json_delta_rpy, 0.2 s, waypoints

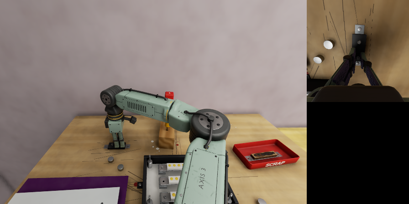R 740 150 28, 0 0 -100, 100 5 0, 11. Base. Camera 247 -1 514, 88 -1 -48, -1 -100 0

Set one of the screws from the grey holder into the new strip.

{"arm": {"position": {"x": 0.1, "y": 0.1, "z": 0.0}, "grip": 0.07}, "base": {"forward": 0.1, "left": 0.0, "turn_left": 0.0}}
